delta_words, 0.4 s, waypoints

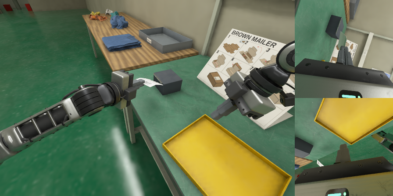R 204 295 259, -40 91 9, -1 10 -99, 0. L -25 279 402, 58 26 77, 16 -96 21, 0. Base. Head 11 41. Camera 448, 0 66 75, 100 0 0

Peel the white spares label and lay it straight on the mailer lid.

R right 0 L right 38 up 3 near 68 ccw 18 close 1 B500500500
